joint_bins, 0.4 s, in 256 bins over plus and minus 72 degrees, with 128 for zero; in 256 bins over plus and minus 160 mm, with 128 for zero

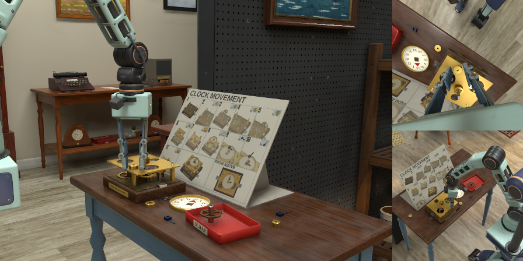R joints -22 27 -3 118 3 34 144, 431 141 101, 0 0 -100, -79 61 0, 33. Torso joints 331. Base. Camera -32 -847 395, 55 81 -19, 83 -56 1

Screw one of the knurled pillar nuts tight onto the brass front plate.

147 129 151 128 110 129 58 61 128 128 128 128
